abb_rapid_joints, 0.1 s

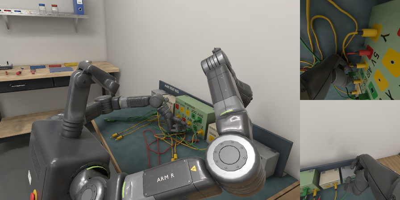R joints 146 44 -92 87 81 -88 96, 620 -236 273, 37 37 -85, 72 -70 0, 14, tips 17 26 106, 17 67 108, 6 44 74, -10 41 66, -22 39 60. L joints 104 32 -78 84 96 -57 170, 674 9 35, 48 -86 -16, 12 -11 99, 2, tips 10 -35 125, 16 -59 127, 6 -45 62, -10 -43 55, -22 -42 51. Torso joints 118. Base. Camera -40 -573 531, 58 74 -35, 79 -61 2
T_ROB_R: MoveAbsJ [146.4,44.1,-92.0,87.3,80.6,-88.4,95.8], vmax, fine, tool0;
T_ROB_R: g_MoveTo 14.2;
T_ROB_R: Set_thumb [16.7,26.4,106.5];
T_ROB_R: Set_index [17.5,67.3,107.6];
T_ROB_R: Set_middle [6.3,43.9,73.8];
T_ROB_R: Set_ring [-9.5,40.6,66.3];
T_ROB_R: Set_little [-21.6,39.0,60.0];
T_ROB_L: MoveAbsJ [103.5,31.9,-78.4,84.0,96.3,-56.9,170.4], vmax, fine, tool0;
T_ROB_L: g_MoveTo 1.8;
T_ROB_L: Set_thumb [10.3,-35.2,124.7];
T_ROB_L: Set_index [16.0,-58.9,126.8];
T_ROB_L: Set_middle [6.4,-45.0,62.5];
T_ROB_L: Set_ring [-10.1,-43.3,55.4];
T_ROB_L: Set_little [-21.9,-41.8,51.0];
Set_torso [118.4];
Set_base [0.0,0.0,0.0];

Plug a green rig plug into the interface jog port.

T_ROB_R: g_MoveTo 13.7;
T_ROB_R: Set_index [17.1,67.3,107.6];
T_ROB_R: Set_middle [6.3,43.7,73.4];
T_ROB_R: Set_ring [-9.6,40.6,65.5];
T_ROB_R: Set_little [-21.5,39.0,59.5];
T_ROB_L: MoveAbsJ [106.2,31.5,-82.4,83.8,97.8,-54.5,171.9], vmax, fine, tool0;
T_ROB_L: g_MoveTo 0.0;
T_ROB_L: Set_thumb [15.8,-49.9,120.2];
T_ROB_L: Set_index [18.3,-42.8,121.4];
T_ROB_L: Set_middle [6.3,-45.0,62.4];
T_ROB_L: Set_ring [-10.0,-42.9,55.4];
T_ROB_L: Set_little [-21.3,-41.2,51.2];
Set_base [0.1,0.0,0.0];
